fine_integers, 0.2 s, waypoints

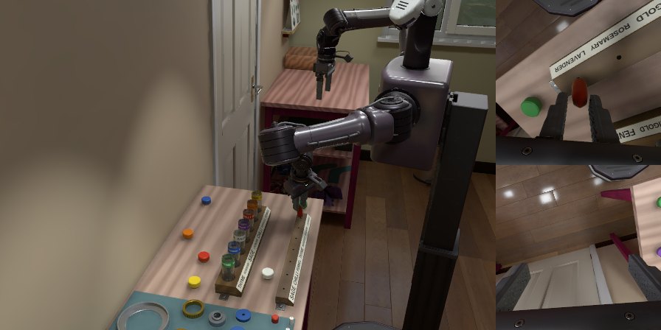R 397 -321 366, 0 0 -100, 0 100 0, 110. L 346 72 85, 6 -23 -97, 47 86 -18, 23. Base. Camera -45 1392 912, 36 -82 -44, -91 -41 1
39702,-32082,36586,7,-31399,5,11000,34573,7208,8483,7282,29249,-3193,2328,0,0,0

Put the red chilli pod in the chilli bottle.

39711,-32147,36566,7,-31409,14,11000,34557,7214,8432,7288,29159,-3070,1728,51,28,7
